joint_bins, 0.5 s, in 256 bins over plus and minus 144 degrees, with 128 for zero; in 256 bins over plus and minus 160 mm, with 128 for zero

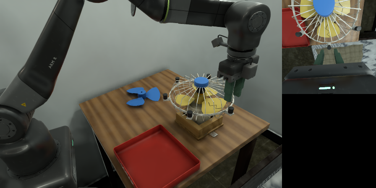R joints 7 53 50 0 77 -108, 701 -144 214, 0 0 -100, 98 20 0, 33. Torso joints 450. Camera 308 -524 571, 22 81 -55, 94 -33 -11

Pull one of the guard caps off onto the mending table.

128 130 130 128 124 128 76 128
